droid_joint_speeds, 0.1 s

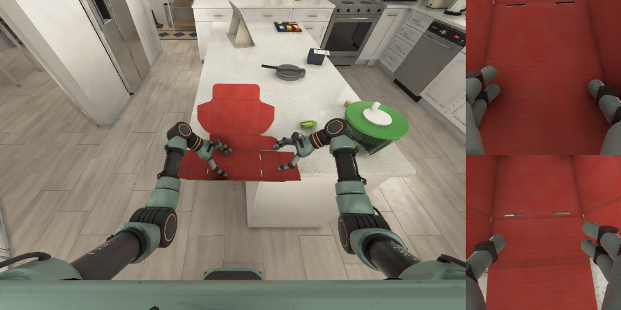R joints 27 17 79 61 -99 8, 564 -193 58, 8 69 -71, 100 -5 7, 91, tips 0 -54 145, 12 53 147, -12 53 147. L joints 30 -6 71 40 -97 2, 565 30 22, -2 -70 -72, -99 9 -6, 107, tips 0 63 146, 12 -61 147, -12 -61 147. Torso joints 790. Base. Head 0 52. Camera 126 0 631, 62 0 -79, 0 -100 0

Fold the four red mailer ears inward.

[0.46, -0.02, -0.91, -0.19, 0.45, -0.15, 0.28, 0.000, 0.000, 0.000, 0.000, 0.000, 0.000, 0.000, 0.000, 0.000, 0.01, 0.01, -0.02, 0.01, 0.01, -0.01, 0.15, 0.000, 0.000, 0.000, 0.000, 0.000, 0.000, 0.000, 0.000, 0.000, 0.000, 0.000, 0.000, 0.00, 0.00, 0.00]
